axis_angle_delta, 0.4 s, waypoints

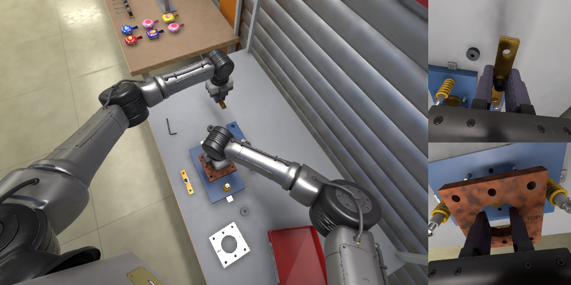R 401 142 129, 0 0 -100, -54 -84 0, 28. L 636 285 156, 0 0 -100, 84 -54 0, 20. Base. Head 33 66. Camera 209 32 799, 34 22 -91, 54 -84 0

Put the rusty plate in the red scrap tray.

right position: -1.7 -6.6 4.0; rotation: 0.04 0.00 -1.00 2.9; gripper: 3.9
left position: 0.1 0.0 0.1; rotation: 0.91 -0.39 0.17 0.1; gripper: 1.0
base: 0.0 0.0 0.0
head: -0.1 0.0
